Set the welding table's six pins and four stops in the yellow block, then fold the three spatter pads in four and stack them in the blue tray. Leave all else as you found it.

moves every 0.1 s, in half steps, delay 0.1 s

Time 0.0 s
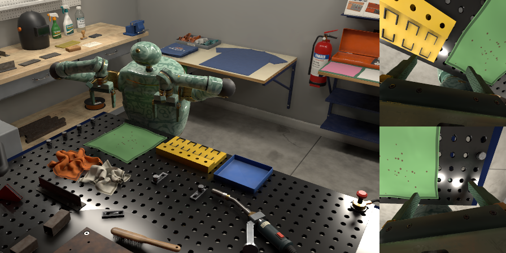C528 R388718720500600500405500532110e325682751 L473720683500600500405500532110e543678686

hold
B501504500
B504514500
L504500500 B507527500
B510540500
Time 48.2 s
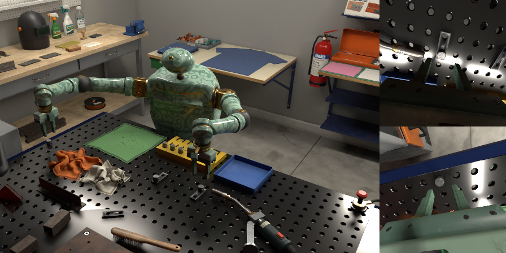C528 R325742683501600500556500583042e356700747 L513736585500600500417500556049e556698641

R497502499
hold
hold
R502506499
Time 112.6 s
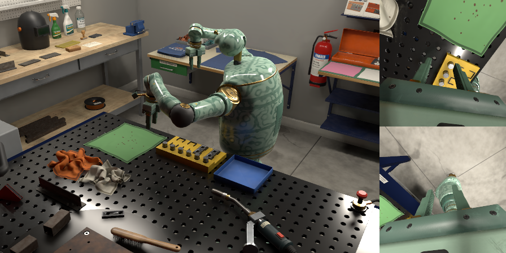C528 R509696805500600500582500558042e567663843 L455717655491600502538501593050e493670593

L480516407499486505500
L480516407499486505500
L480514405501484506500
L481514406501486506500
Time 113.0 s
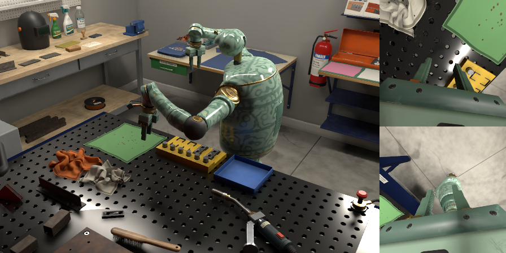C528 R509696805500600500582500558042e567663843 L451720636487599502528502596050e506679584

L481514406501486506500
L480514407500486504500
L479514406500486507500e537530492
L479514406500486507500e531530493
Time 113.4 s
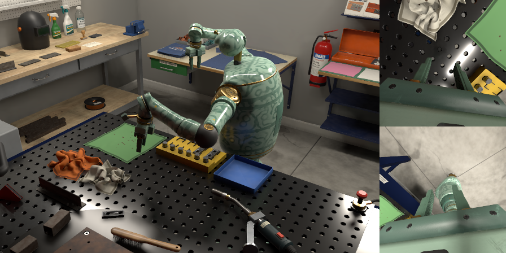C528 R509696805500600500582500558042e567663843 L447724616484599502518501598050e516685580

L480514407501484506500e523522496
L480516405500484504500e521516497
L479516406500486507500e515514498
L477516407500486507500e509510499
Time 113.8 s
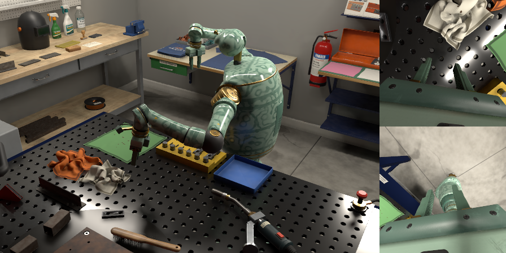C528 R509696805500600500582500558042e567663843 L443727596480598501507500600050e522690578

L475520408500486507500e503510501
L471522412500488507500e492506502
L469526413500488507500
L468528415500490507500
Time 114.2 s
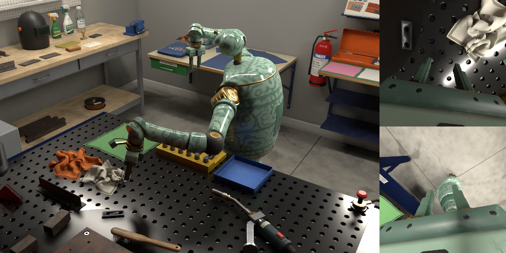C528 R509696805500600500582500558042e567663843 L438732576476597500498499600050e523692578

L465532414499490505500
L464534417497492507500
L465532425497492507500
L470528434497492507500
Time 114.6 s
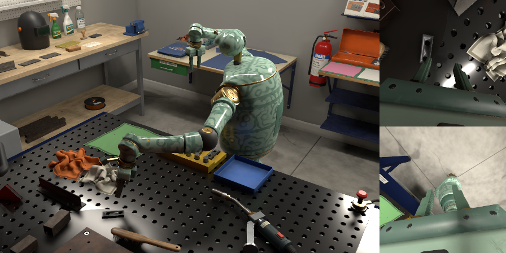C528 R508696805500600500582500558042e567663843 L431740558472596498491499600050e517688580

L475520447499494505500
L482514462499496505500
L488506479
hold
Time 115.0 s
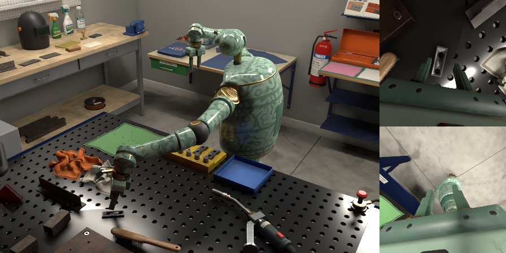C528 R508696805500600500582500558042e567663843 L427745548470595497487499599050e508683583

hold
L498498501
L498500501500500500496
L499508498
L501516497
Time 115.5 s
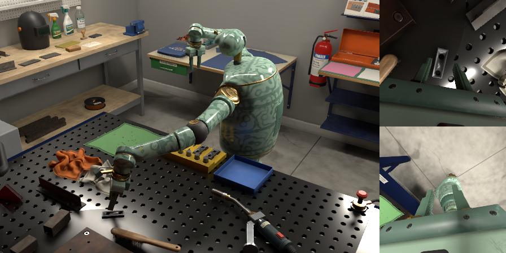C528 R509696805500600500582500558042e567663843 L426745548469595496487500599046e507683583

L502526496
L501530497498500501500
L501534497
L500534500
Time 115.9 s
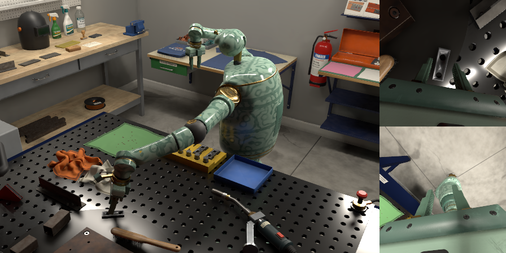C528 R509696805500600500582500558042e567663843 L426750548469595496487500599046e505683584

L500528500e489510509
L500522500e493510504
L502512499
L500502500500500500500
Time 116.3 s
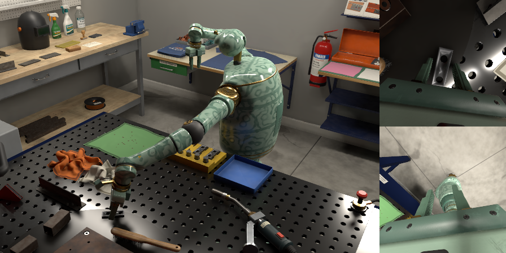C528 R509696805500600500582500558042e567663843 L426756547469595496487500599046e503684585

hold
L501500502500500500469
hold
hold
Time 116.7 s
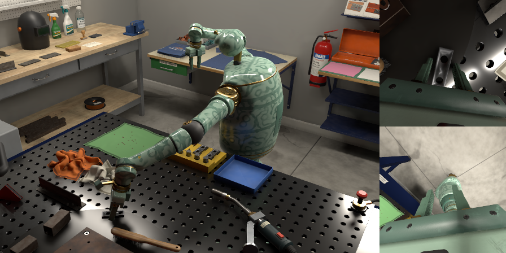C528 R509696805500600500582500558042e567663843 L426757547469595495487501599046e503684585

L502500499
hold
hold
L502498499
L500496500
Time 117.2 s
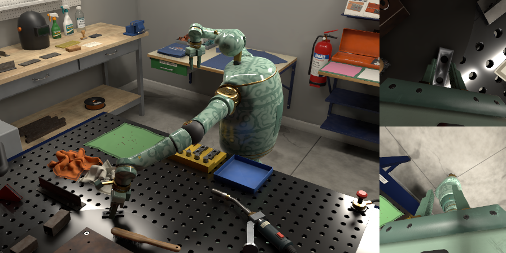C528 R509696805500600500582500558042e567663843 L426757547469595495487501599029e503684585

L500494500
L501492502
L501490502
L500488500
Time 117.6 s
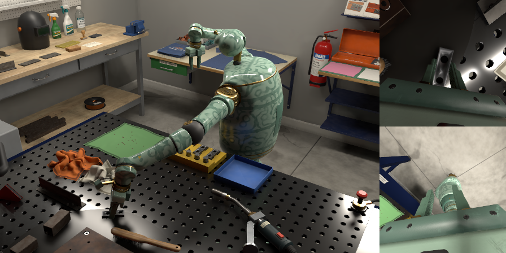C528 R508696805500600500582500558042e567663843 L426756547470595495487501599029e503684585

L500488500
L502486499
L501488502
hold
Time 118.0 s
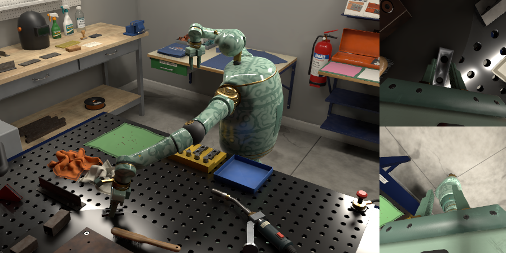C528 R508696805500600500582500558042e567663843 L426754547469595496487501599029e504684585

L500496500
hold
hold
L506484506500504500500
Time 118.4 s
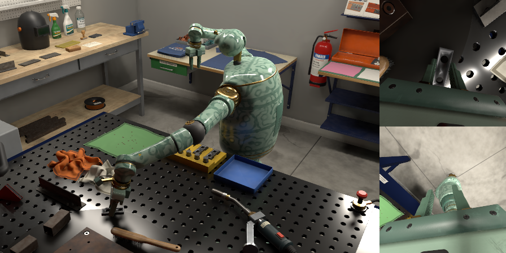C528 R508696805500600500582500558042e567663843 L426753547469595496487500599029e504684585

L510468513500508500500
L515452521500512500500
L518442531503516501500
L523446542501522502500
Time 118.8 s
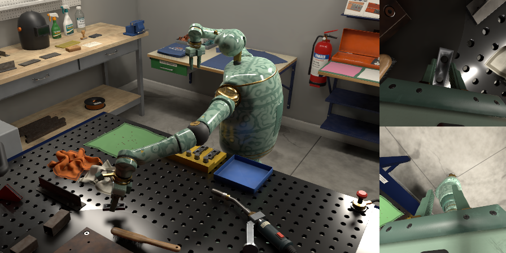C528 R509696805500600500582500558042e567663843 L428748550469595497492501600029e509684582

L526462552500528500500
L527476561500534500500
L528486567502536499500
L529492569502536499500
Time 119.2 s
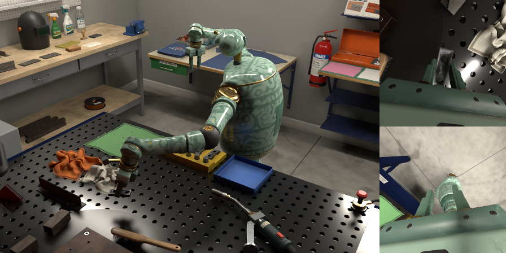C528 R509696805500600500582500558042e567663843 L433739560469595503512501599029e519686579

L528492570502536499500
L528492570500536500500
L529492569500534500500
L529492569502536499500
